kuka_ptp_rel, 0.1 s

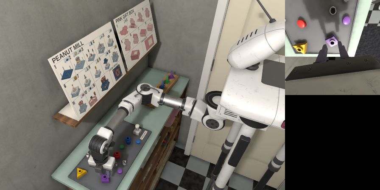R joints -1 96 -94 90 -84 87 -13, 633 398 68, 0 0 -100, -97 -23 0, 35. Torso joints 613. Base. Camera 233 817 1015, 34 -69 -64, -90 -44 1

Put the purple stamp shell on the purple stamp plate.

PTP_REL {A1 -0.07, A2 -0.38, A3 -0.36, A4 0.01, A5 -0.36, A6 -0.37, A7 0.07}
